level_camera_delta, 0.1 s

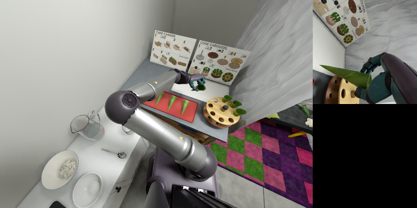R 285 524 459, 60 76 -24, 66 -30 69, 34, tips 15 22 124, 24 70 125, 6 72 125, -11 42 56, -22 42 51. Base. Head 8 58. Camera 760, 0 85 53, 100 0 0

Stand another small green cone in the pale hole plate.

R575481490477475487485t500508499i500496499m499496498r500500500l500500500 B500500500
